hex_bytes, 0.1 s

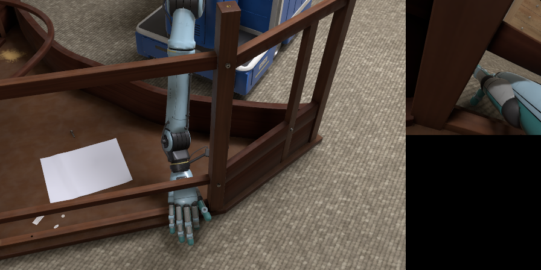R 0 1277 854, 17 97 -14, 5 -15 -99, 0, tips 66 124 88, 23 98 150, 5 183 121, -21 172 116, -47 147 101. Camera 1287, 2 72 69, 100 -2 0

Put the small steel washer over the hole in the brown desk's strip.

8277F080481A84E80CFFF8008008008238297F7800800800800800800800800800
